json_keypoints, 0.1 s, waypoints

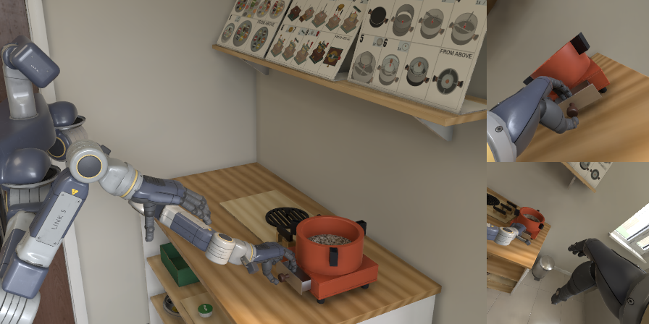R 395 -376 427, 22 10 -97, 95 18 24, 96, tips 15 -12 123, 21 106 124, 4 106 125, -13 107 122, -28 104 102. L 694 -53 72, 43 14 -89, -83 -33 -45, 45, tips 15 -17 124, 24 -76 125, 6 -77 125, -10 -41 63, -22 -40 56. Base. Camera 398 -1342 929, 13 92 -36, 99 -15 -1
{"right": {"points": [368.1, -388.3, 542.9, 339.5, -386.6, 412.8, 450.1, -365.2, 440.4], "thumb": [14.9, -12.1, 123.1], "index": [21.1, 105.7, 124.2], "middle": [3.9, 106.3, 125.3], "ring": [-12.5, 106.7, 121.6], "little": [-28.1, 104.4, 102.2]}, "left": {"points": [643.0, -70.3, 179.1, 667.1, -64.0, 57.3, 721.2, -42.9, 86.4], "thumb": [14.7, -16.6, 124.3], "index": [24.0, -76.4, 125.1], "middle": [6.5, -76.6, 125.3], "ring": [-9.7, -40.5, 62.7], "little": [-21.8, -39.6, 56.3]}, "base": [0.0, 0.0, 0.000]}

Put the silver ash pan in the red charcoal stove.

{"right": {"points": [368.4, -388.2, 542.8, 339.7, -387.0, 412.7, 450.3, -365.5, 440.2]}, "left": {"points": [636.8, -72.7, 196.2, 659.7, -65.2, 74.4, 714.0, -46.4, 102.5], "thumb": [14.8, -17.1, 124.3], "index": [24.0, -75.7, 125.1], "middle": [6.5, -76.5, 125.3], "ring": [-9.7, -40.7, 65.7], "little": [-21.4, -39.5, 56.7]}}
